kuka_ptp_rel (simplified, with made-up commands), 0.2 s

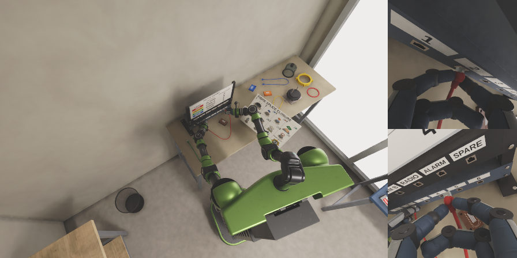R joints 7 27 70 70 -74 64, 756 -142 1026, 62 35 -70, 8 -92 -38, 0, tips 0 -14 147, 12 8 143, -12 -22 97. L joints -5 28 48 -91 36 -120, 775 64 909, 62 -25 -74, 38 -74 56, 0, tips 0 15 148, 12 -5 140, -12 21 97. Torso joints 728. Base. Camera -32 371 2552, 43 -11 -89, -34 -94 -5

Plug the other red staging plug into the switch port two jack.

R: PTP_REL {A1 -0.01, A2 0.06, A3 -0.12, A4 0.01, A5 0.02, A6 -0.04}
R: GRIP(0.5)
L: PTP_REL {A1 0.05, A2 0.62, A3 -1.06, A4 0.36, A5 0.07, A6 -0.75}
